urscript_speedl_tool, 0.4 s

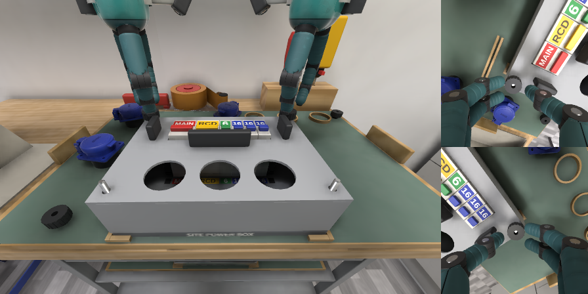R 109 95 249, 0 100 0, 52 0 85, 26, tips 0 -22 145, 12 21 147, -12 21 146. L -112 95 248, 0 100 0, 39 0 -92, 26, tips 0 22 145, 12 -21 146, -12 -21 146. Base. Head 0 37. Camera 216, 0 60 80, 100 0 0

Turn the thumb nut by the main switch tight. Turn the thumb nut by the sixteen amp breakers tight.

speedl(in_tool([-0.006, 0.001, 0.001, 0.00, 0.00, -2.05]), a=5) # right
rq_move(201) # right
set_thumb([0.000, 0.000, 0.000]) # right
set_index([0.000, 0.000, 0.000]) # right
set_middle([0.000, 0.000, 0.000]) # right
speedl(in_tool([0.004, -0.004, 0.000, -0.01, 0.01, -2.15]), a=5) # left
rq_move(202) # left
set_thumb([0.000, 0.000, 0.000]) # left
set_index([0.000, 0.000, 0.000]) # left
set_middle([0.000, 0.000, 0.000]) # left
set_base([0.000, 0.000, 0.000])
set_head([0.00, 0.00])
